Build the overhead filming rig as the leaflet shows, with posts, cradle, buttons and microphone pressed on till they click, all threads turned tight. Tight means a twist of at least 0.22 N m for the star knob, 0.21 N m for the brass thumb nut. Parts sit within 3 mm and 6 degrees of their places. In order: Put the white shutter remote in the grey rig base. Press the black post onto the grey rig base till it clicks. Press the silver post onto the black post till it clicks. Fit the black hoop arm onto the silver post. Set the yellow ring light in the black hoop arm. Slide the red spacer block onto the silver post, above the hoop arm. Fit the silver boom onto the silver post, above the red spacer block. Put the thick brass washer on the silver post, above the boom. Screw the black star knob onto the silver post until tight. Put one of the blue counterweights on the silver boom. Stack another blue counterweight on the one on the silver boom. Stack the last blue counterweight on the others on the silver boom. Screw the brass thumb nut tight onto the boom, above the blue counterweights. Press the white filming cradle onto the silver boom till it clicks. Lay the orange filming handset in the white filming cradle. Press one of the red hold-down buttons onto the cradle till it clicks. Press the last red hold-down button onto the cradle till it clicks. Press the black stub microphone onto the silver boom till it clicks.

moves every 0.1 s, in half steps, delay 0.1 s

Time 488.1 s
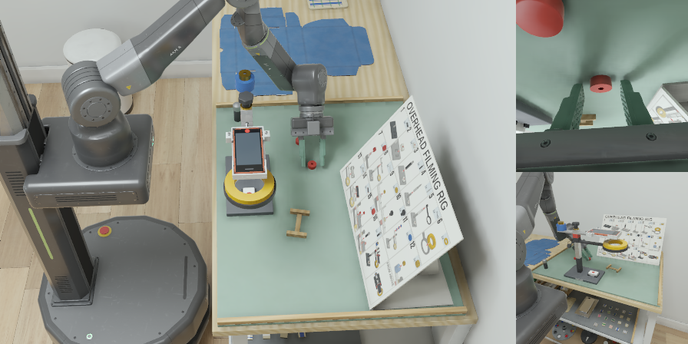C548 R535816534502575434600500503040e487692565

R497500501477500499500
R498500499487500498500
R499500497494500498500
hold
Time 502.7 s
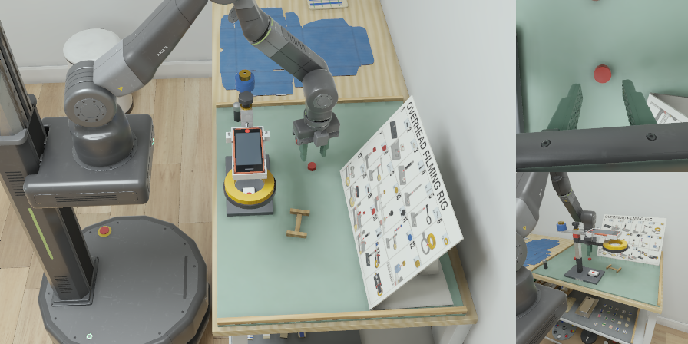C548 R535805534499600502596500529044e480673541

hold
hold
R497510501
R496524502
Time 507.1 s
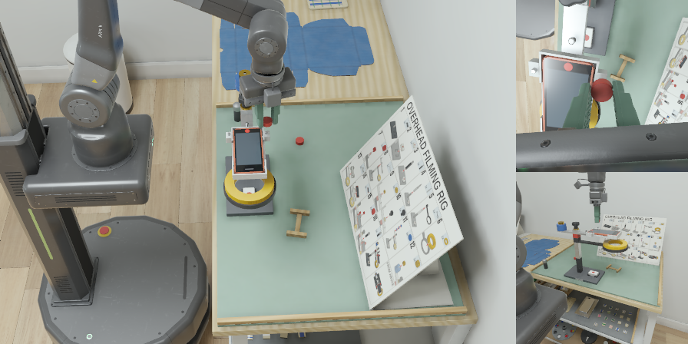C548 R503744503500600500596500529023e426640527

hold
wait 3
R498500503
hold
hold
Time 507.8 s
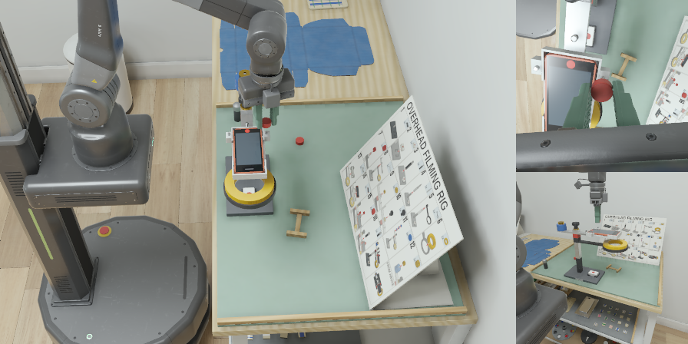C548 R502745502500600500596500529023e426639527

hold
R500510500
R500520500
R500524500
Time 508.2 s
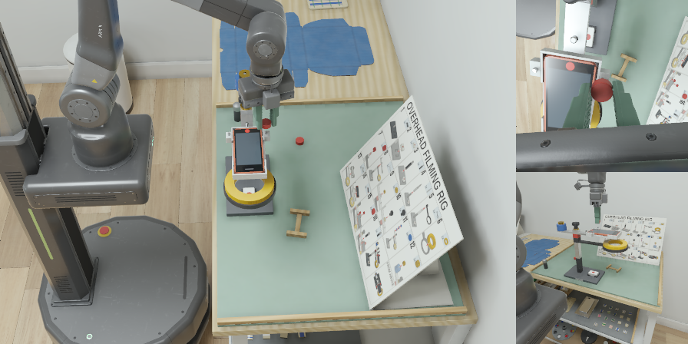C548 R502746502500600500596500529023e427640527

R500520500
R500516500
R497514501
R497508501
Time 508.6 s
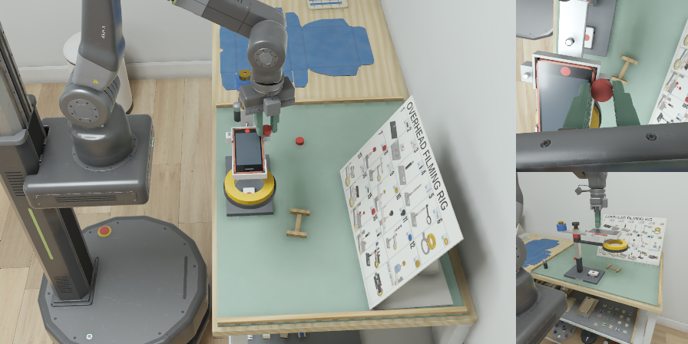C548 R503751502500600500596500529023e430640526

hold
hold
R500504500
R500512500
R497514501
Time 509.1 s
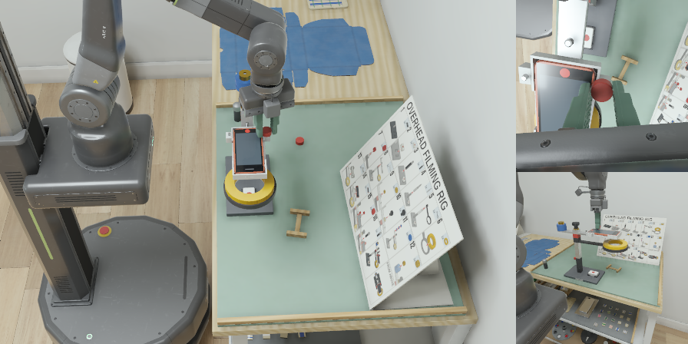C548 R503752502500600500596500529023e430641526

R497516501
R499516502500500500500
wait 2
R497512501
R497508501
R499502502
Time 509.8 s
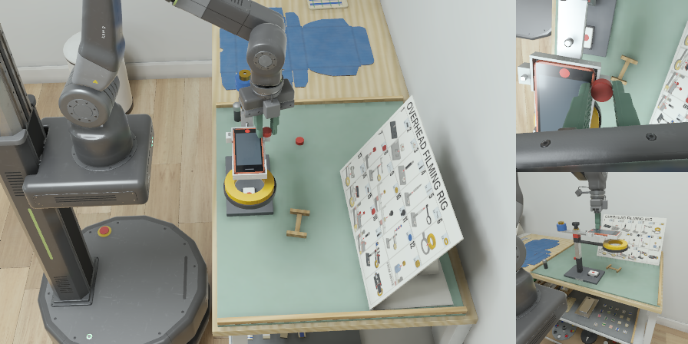C548 R503752502500600500596500529023e431641526

R499498502
R497496501
hold
hold
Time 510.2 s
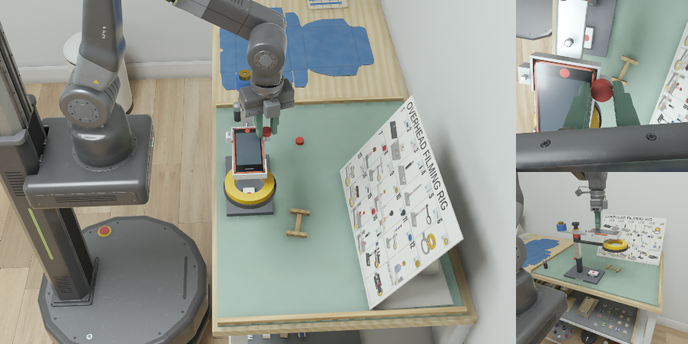C548 R503752502500600500596500529023e430641526

R500496500500500500517
hold
hold
hold
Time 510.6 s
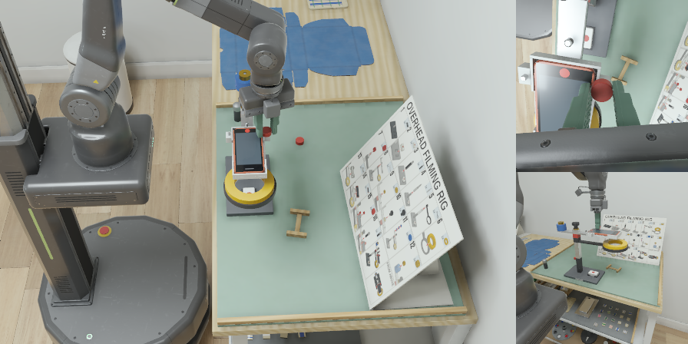C548 R503752502500600500596500529025e430641526

R497498501
hold
R497498501
R497488501
R501478503500500500504
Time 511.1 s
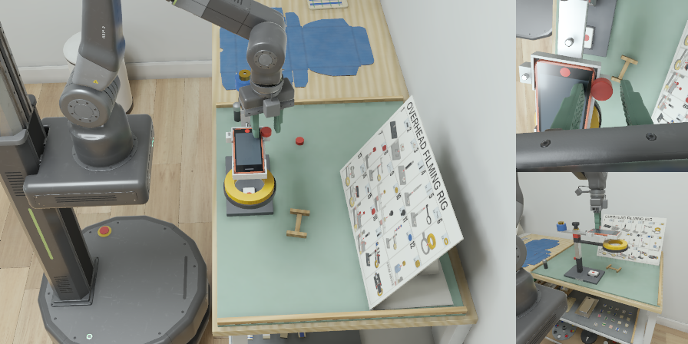C548 R503751502500600500596500529040e430640526

R505470515
R511470531
R522490557
R532516578
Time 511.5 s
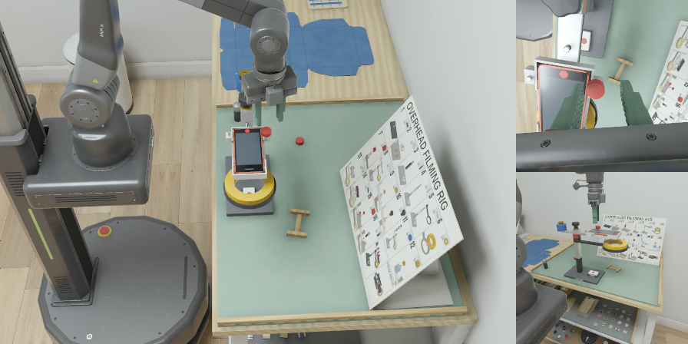C548 R505745507500600500596500529044e427640527

R538532585
R536540583
R533550577
R529558572
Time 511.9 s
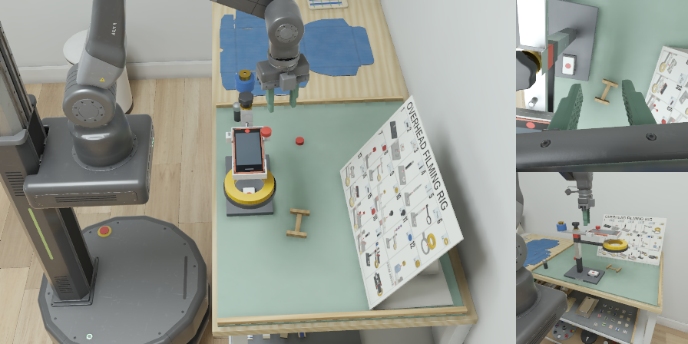C548 R513753525500600500596500529044e435642533

R527564568
R527568565
R525572560
R525574557499498497500
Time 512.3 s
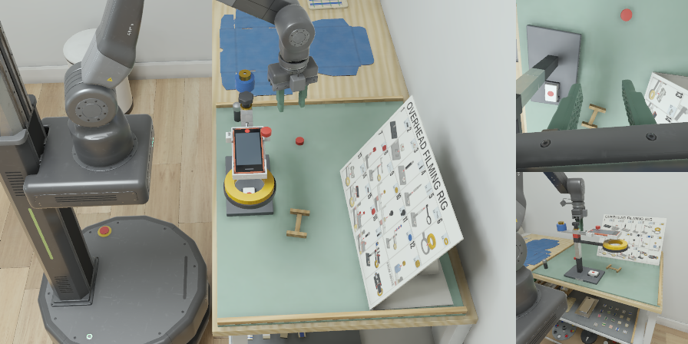C548 R519768540500600500596500529044e448648540

R523576553
R520578549
R518582545
R516584541
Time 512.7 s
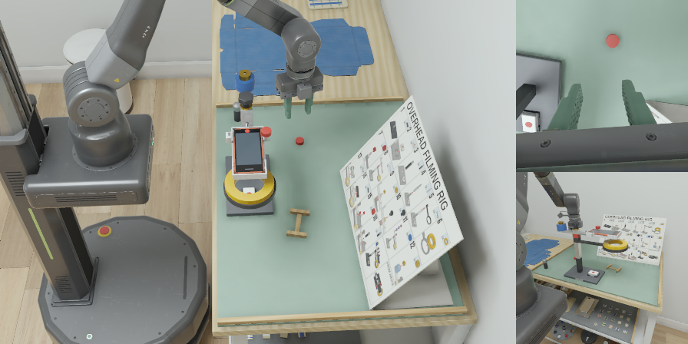C548 R525785552500600499596500530044e461657548

R512580532
R509570523
R504552512
R501532503
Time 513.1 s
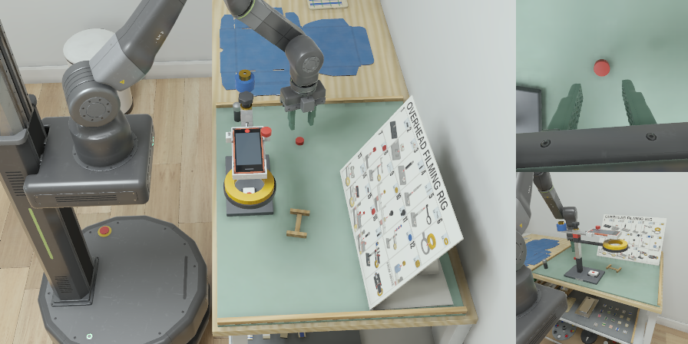C548 R528802559500600499595500530044e472668556

R498512499
R498502499
hold
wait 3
R498496496
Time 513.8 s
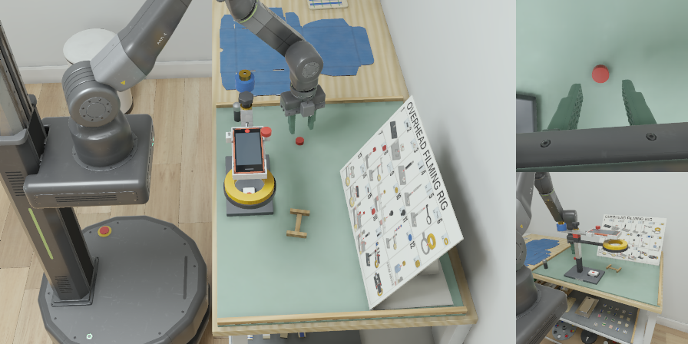C548 R528805559501600500595499530044e474671557

hold
hold
hold
R497512501
R497526501
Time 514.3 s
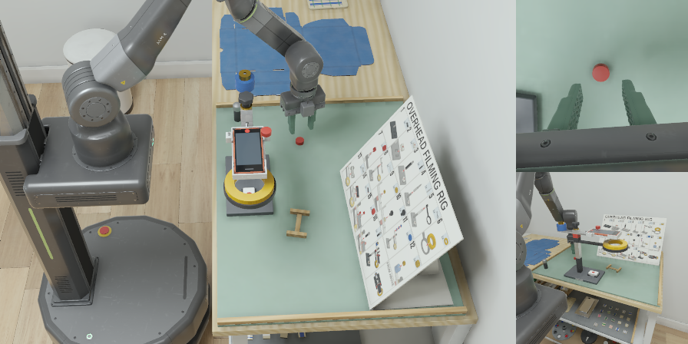C548 R528805558501600500595499530044e474671557

R497540501502500501500
R498548499502502501500
R497542498
R498530499500500500500
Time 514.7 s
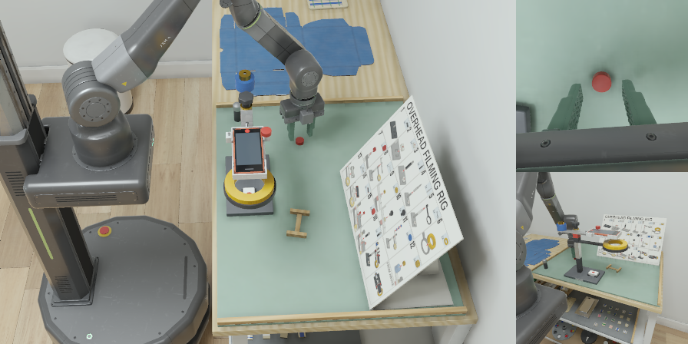C548 R528813559500600500596500529044e479676558

R498514499
hold
hold
R498498499500500500460
R497498501500500500460
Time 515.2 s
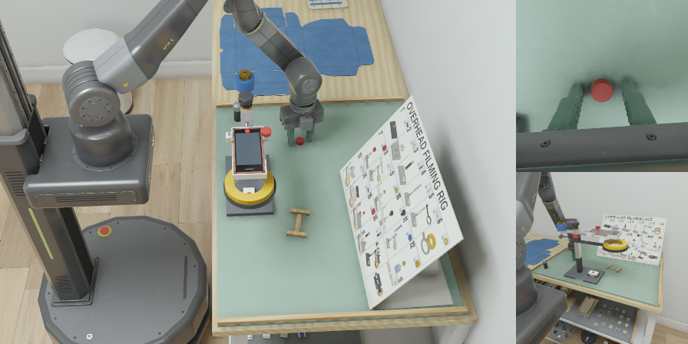C548 R528818558500600500596500529044e481679559

R498498499500500500460
R498498499501500498460
R498498499501500498477
R498498499500500500500
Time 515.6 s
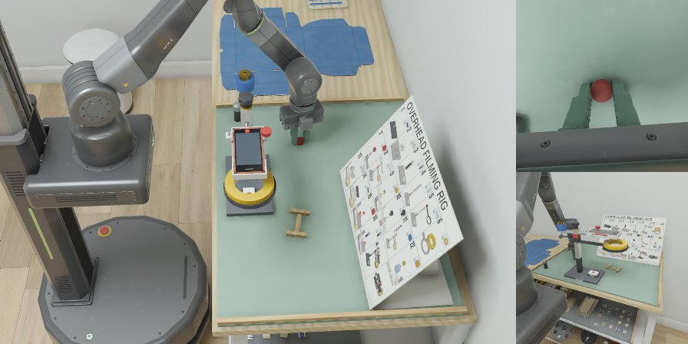C548 R527818558500600500596500529023e481679559

hold
hold
hold
hold
R500486500
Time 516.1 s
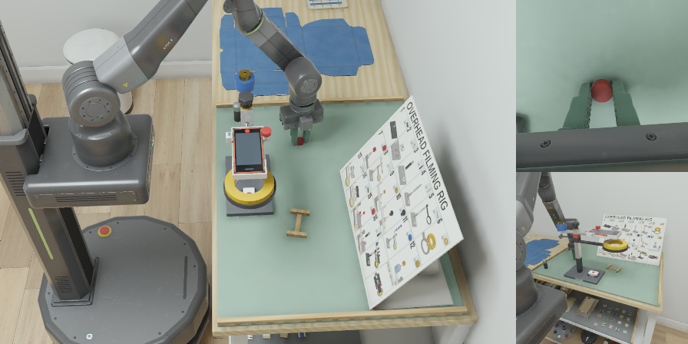C548 R527818558500600500596500529023e481679559

R500470500
R498444499
R495422497
R493404493
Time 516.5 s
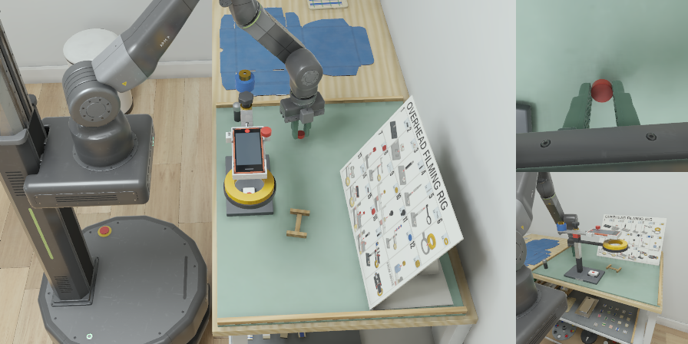C548 R528809559500600500596500529023e477674558

R489398488
R484398480
R480400475
R476402470
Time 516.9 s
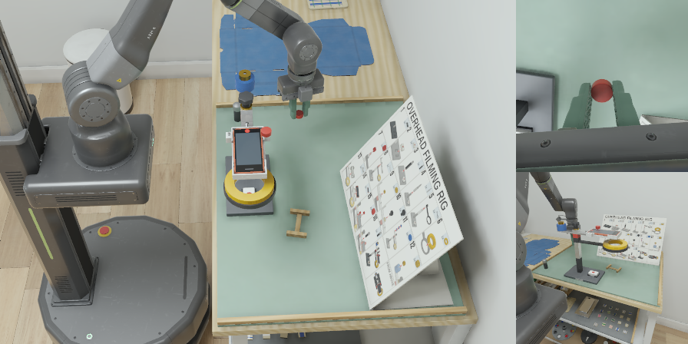C548 R525787555500600500596500529023e465661552

R471404467
R467408462
R464410457
R461412453
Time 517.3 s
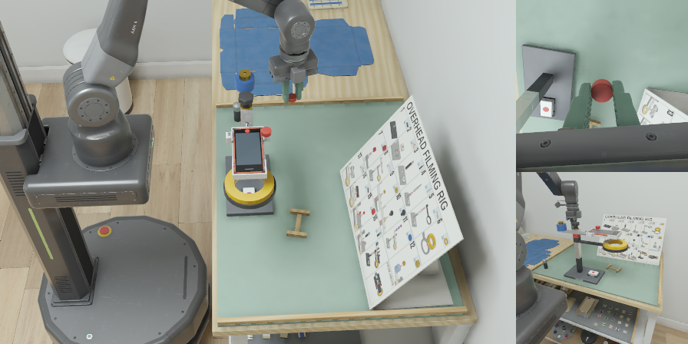C548 R519766548500600500596500529023e449649544

R461414450
R459418449
R455422444
R450430438
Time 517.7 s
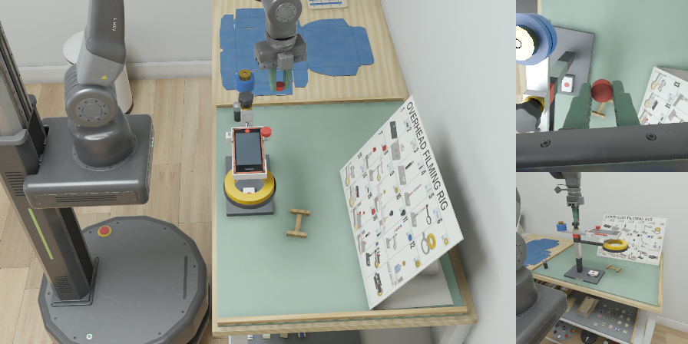C548 R510747537500600501596500529023e433642537

R446440433
R442456428
R438474423
R436498422499502502500
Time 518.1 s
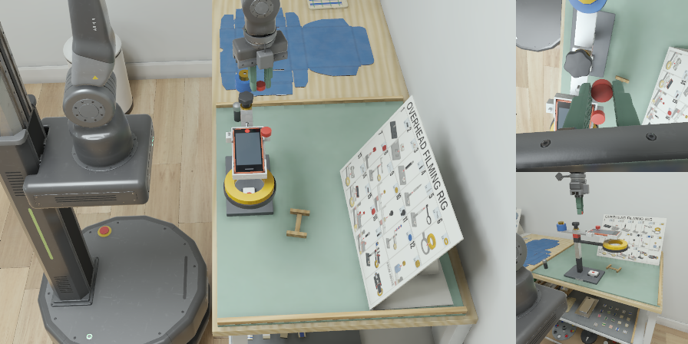C548 R498736522500600501596499529023e416637531

R436518422
R443532430
R451536439
R469534460
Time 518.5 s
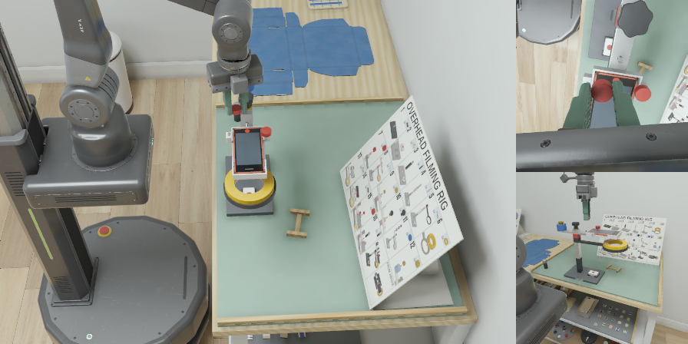C548 R485740505500600501596500528023e408636529

R483526482
R494514494
hold
hold
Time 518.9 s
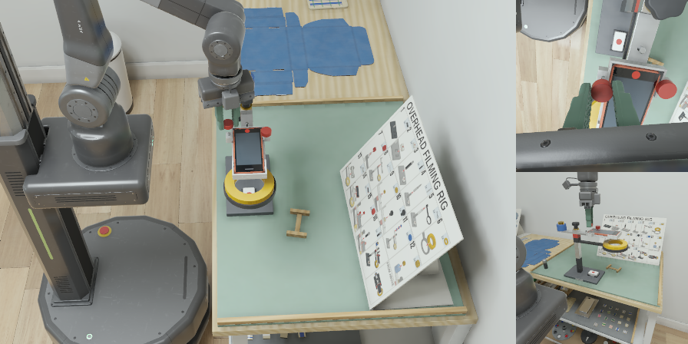C548 R481744501500600500596500528023e408637528

hold
hold
R501500503
R501502503
R501502503
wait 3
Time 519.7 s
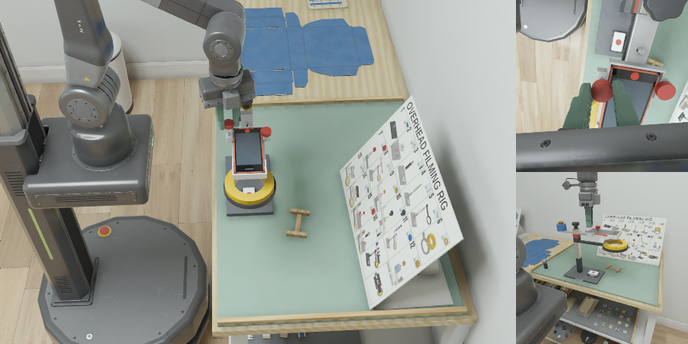C548 R482745502500600500596500528023e408637528

R498508499
R498518499
R499524502
R499524502
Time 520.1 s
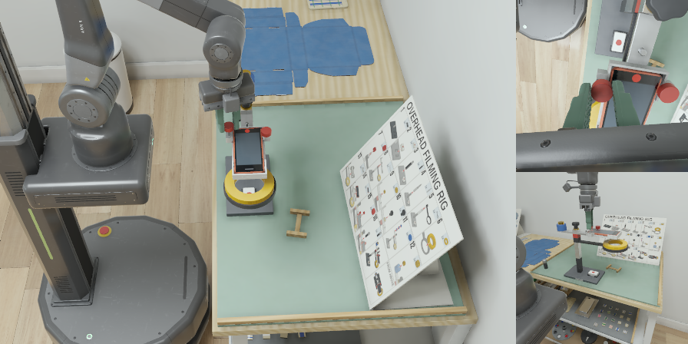C548 R481747502500600500596500528023e410637528

R499518502
R500512500499500497500
hold
R499506502
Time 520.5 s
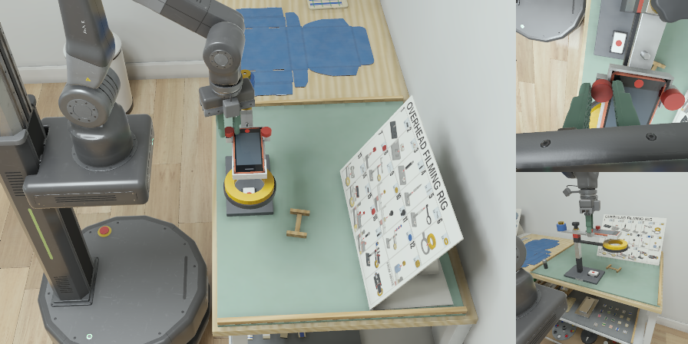C548 R481751502501600500596499528023e412637528

hold
hold
R500504500
R500510500
R499514502
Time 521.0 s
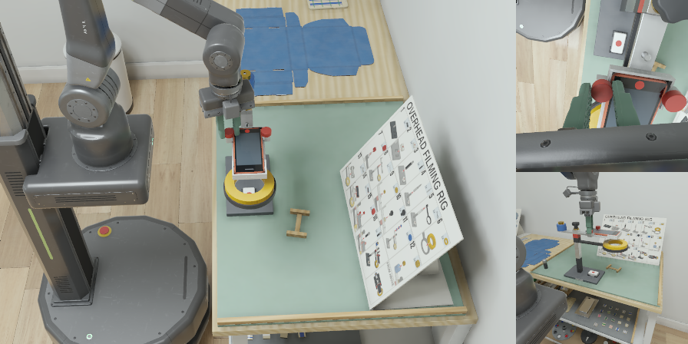C548 R482752502501600500596499528023e412637528

R499516502
R499516502
R499516502
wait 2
R499512502
R499508502
R499502502
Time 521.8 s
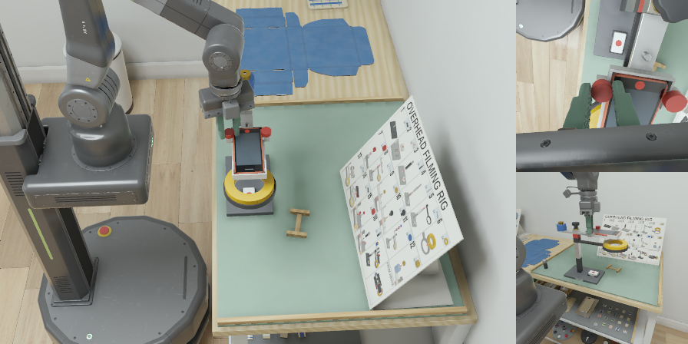C548 R482752501501600500596499528023e413637528

R499496502
hold
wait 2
R500496500500500500517
hold
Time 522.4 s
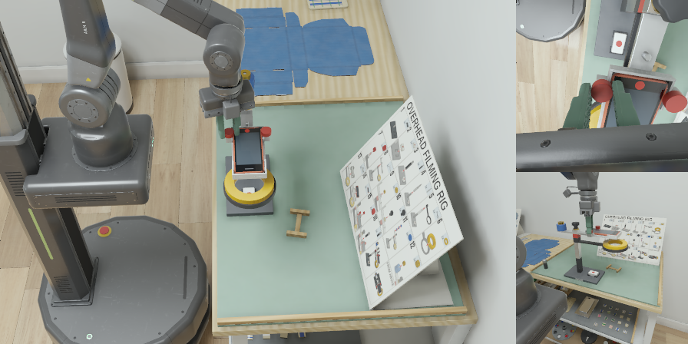C548 R482752502500600500596500528023e412637528

hold
R497498501
hold
hold
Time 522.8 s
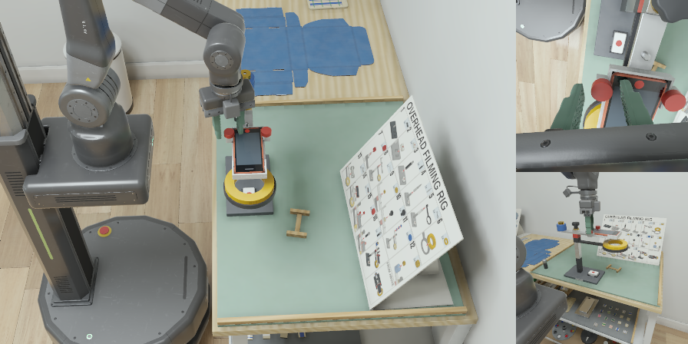C548 R482751502500600500596500528040e412637528

R500494500
R499482502
R496472509500500500506
R489468524
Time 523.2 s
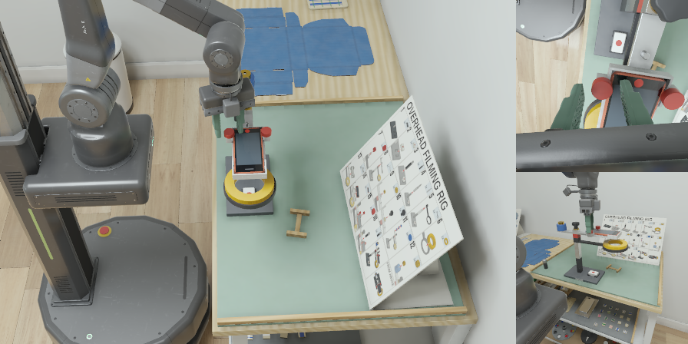C548 R482750502500600500596500528040e411637528

R479482546
R470506571
R466524585
R465530590
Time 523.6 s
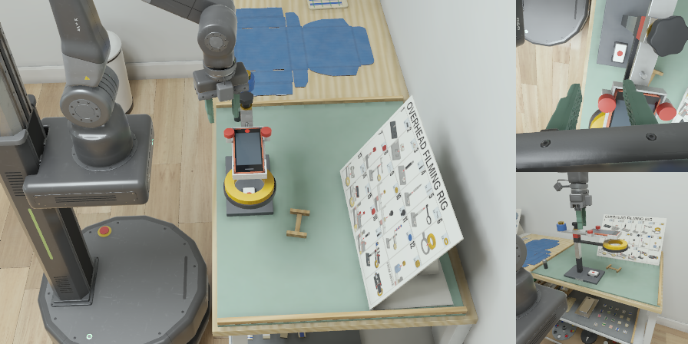C548 R477746512500600500596500528046e403636529

R468532589
R473534590
R480536592
R491538594503498499500
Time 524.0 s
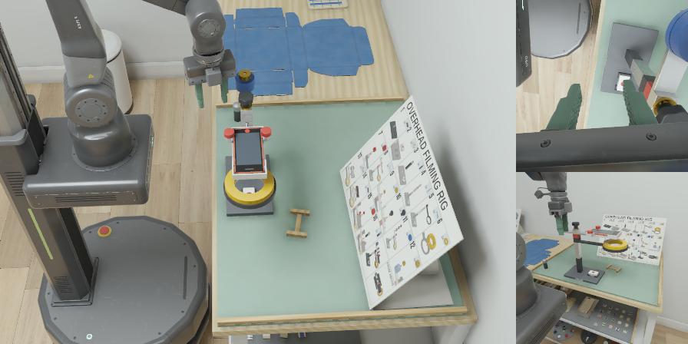C548 R471753531500600499596500528046e399636529

R503536595
R512536594
R522536591
R530536589
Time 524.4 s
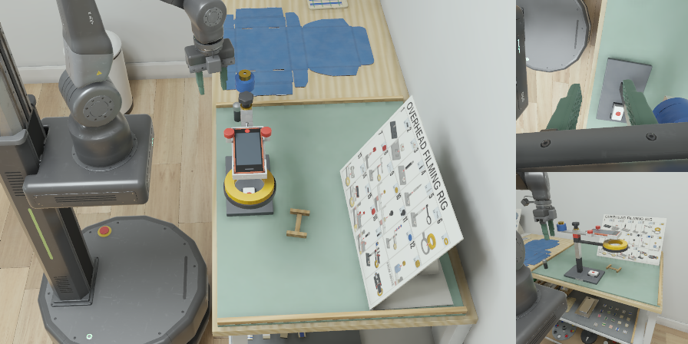C548 R471761552501600500596500529046e408637534

R536538588
R536544583
R535554575
R531566566
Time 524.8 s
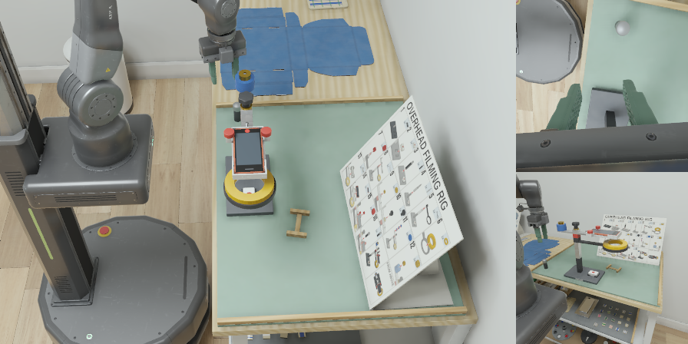C548 R478770571500600500596500529046e423640548

R525576550
R517578533
R509564515
R504544505
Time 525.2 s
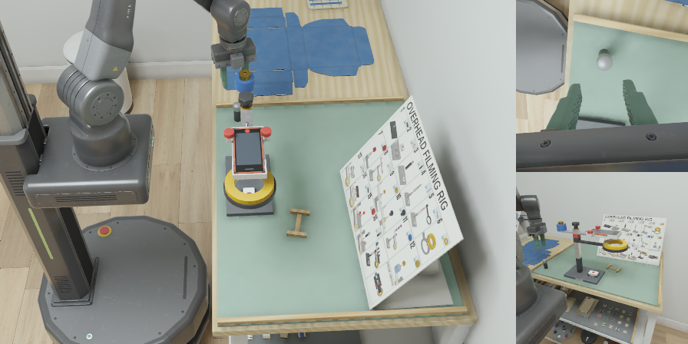C548 R483786582500600500596500529046e437649563

R500524500
hold
hold
hold
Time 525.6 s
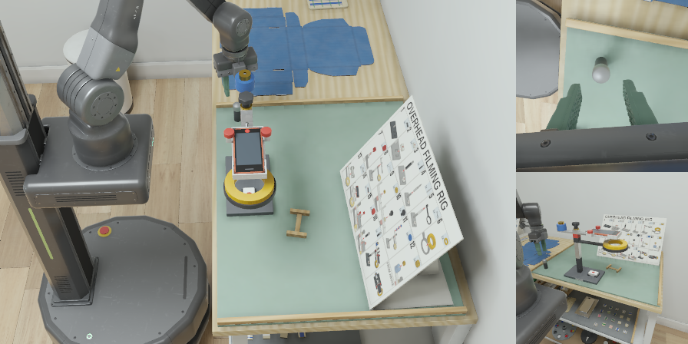C548 R484792583500600500596500529046e442652568

hold
hold
R498498496
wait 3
R499508497
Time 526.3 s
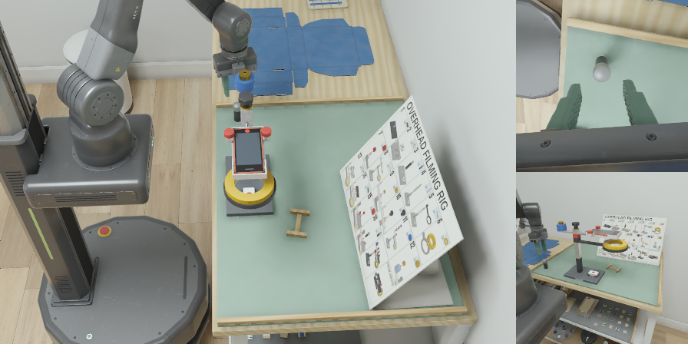C548 R484792583500600500596499529046e442652567

R499522497
R499540497
R499552497499500502500
R499552497
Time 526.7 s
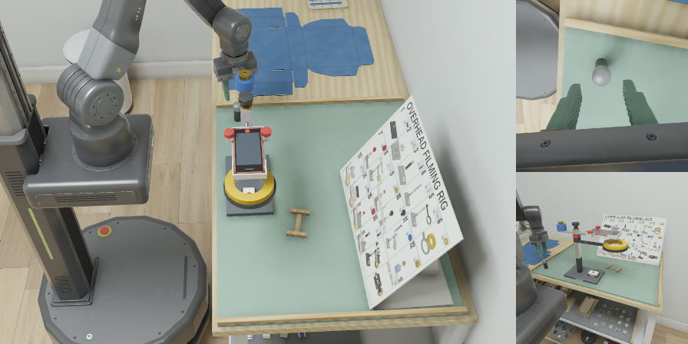C548 R484797583500600500596499529046e445655570

R499544497
R499532497
R498522499
R498510499
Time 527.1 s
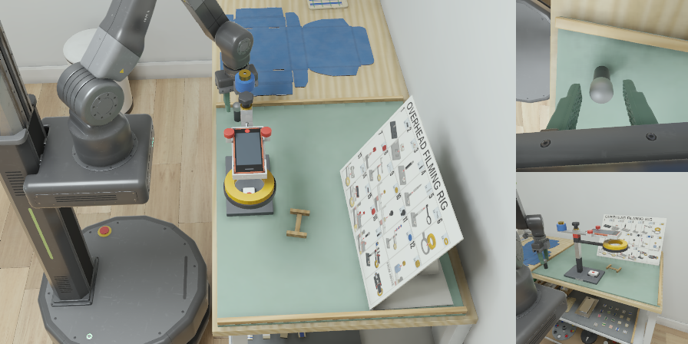C548 R484807583500600499596501529046e452662576

hold
hold
R498498499500500500460
R498500499500500500460
R499500497501498498460
